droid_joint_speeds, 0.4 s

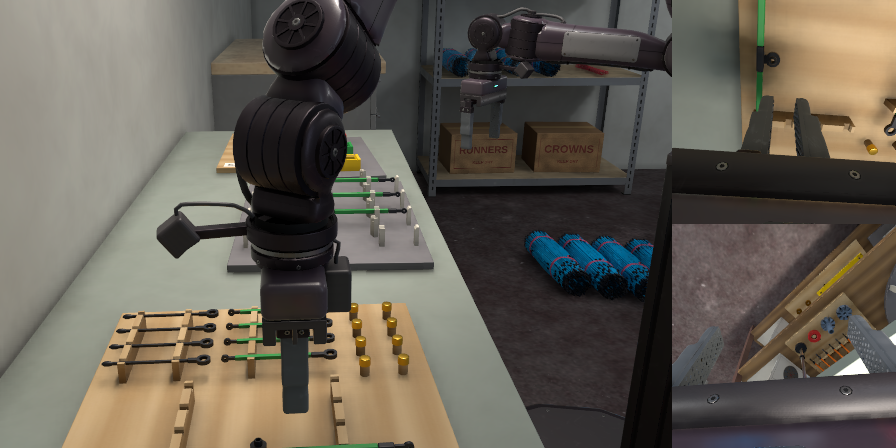R joints -17 5 -15 114 1 -97 14, 352 -148 81, 0 0 -100, 0 100 0, 110. L joints 43 97 -130 58 -4 37 -54, 43 762 80, 1 0 -100, 68 -73 1, 18. Torso joints 818. Base. Camera -298 1131 412, 59 -73 -35, -78 -63 0

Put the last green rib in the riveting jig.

[0.00, 0.00, 0.00, 0.00, 0.00, 0.00, 0.00, 0.00, -0.68, -0.50, -0.49, -0.65, 1.49, 0.04, 1.35, 0.84, 0.000, 0.000, 0.000, 0.000]
